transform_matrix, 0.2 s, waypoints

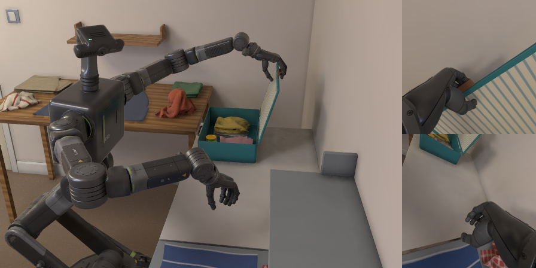R 533 -211 152, 0 1 -100, 52 86 1, 28, tips 15 25 124, 21 68 125, 4 69 125, -13 69 122, -27 71 109. L 656 522 338, 33 2 -94, -94 -6 -33, 30, tips 15 -24 124, 21 -69 125, 4 -69 125, -13 -70 122, -28 -72 109. Base. Camera 731 -1336 951, -20 88 -44, 98 22 0
right matrix: -0.857 0.515 0.001 0.533 0.515 0.857 0.008 -0.211 0.003 0.007 -1.000 0.152; gripper: 0.028; thumb: 0.015 0.025 0.124; index: 0.021 0.068 0.125; middle: 0.004 0.069 0.125; ring: -0.013 0.069 0.122; little: -0.027 0.071 0.109
left matrix: 0.067 -0.941 0.332 0.656 -0.998 -0.063 0.023 0.522 0.000 -0.333 -0.943 0.338; gripper: 0.030; thumb: 0.015 -0.024 0.124; index: 0.021 -0.069 0.125; middle: 0.004 -0.069 0.125; ring: -0.013 -0.070 0.122; little: -0.028 -0.072 0.109
base: 0.000 0.000 0.000

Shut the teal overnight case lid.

right matrix: -0.857 0.515 -0.001 0.533 0.515 0.857 0.012 -0.211 0.007 0.009 -1.000 0.152; gripper: 0.029; thumb: 0.015 0.024 0.124; index: 0.021 0.069 0.125; ring: -0.013 0.068 0.122; little: -0.028 0.070 0.109
left matrix: 0.061 -0.941 0.333 0.627 -0.998 -0.058 0.018 0.520 0.003 -0.333 -0.943 0.345; thumb: 0.015 -0.025 0.125
